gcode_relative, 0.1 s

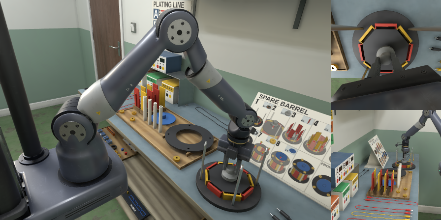R 493 -252 82, 1 0 -100, 30 -95 1, 31. Base. Camera -71 -551 605, 57 69 -45, 79 -62 4

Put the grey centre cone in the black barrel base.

G91 G1 X0.0 Y-0.2 Z-2.4 A0.0 B0.0 C0.0 S0.0
